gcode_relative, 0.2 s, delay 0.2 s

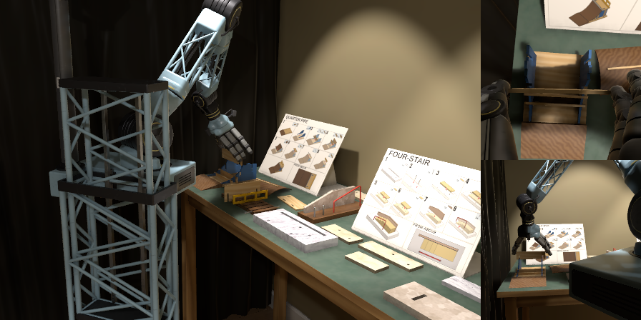R 713 -15 983, 37 -29 -88, -59 -81 2, 152, tips 0 -92 176, 30 104 172, 0 89 178, -30 105 172. Camera -1328 -897 1505, 90 37 -25, 38 -92 1

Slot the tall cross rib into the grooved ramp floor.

G91 G1 X-0.1 Y0.9 Z-3.6 A0.0 B0.0 C0.0 S143.5
